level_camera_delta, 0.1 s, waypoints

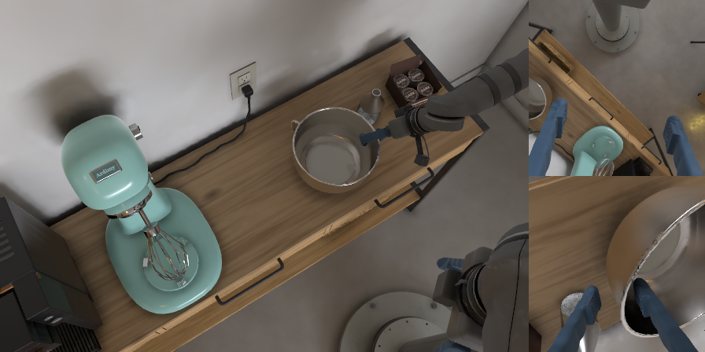R 299 1136 590, -43 88 22, -85 -31 -43, 44. L 233 649 73, 0 100 0, -38 0 -93, 124. Camera 1255, 1 92 39, 100 -1 0

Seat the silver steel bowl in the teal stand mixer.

R496508502500500500460 L500500500500500500500
